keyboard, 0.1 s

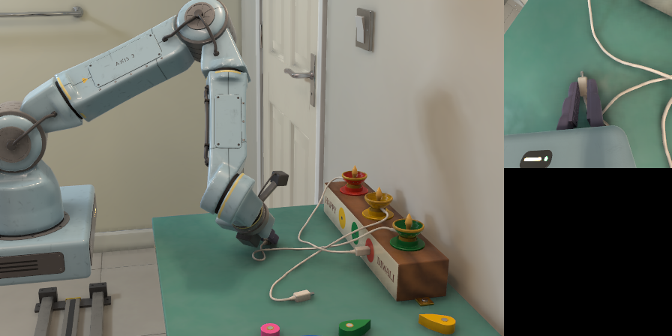R 30 515 1171, 39 69 61, 84 0 -54, 12. Camera 533, 0 31 95, 100 1 0

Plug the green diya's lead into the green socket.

> d5 r8 s1 e3 x12
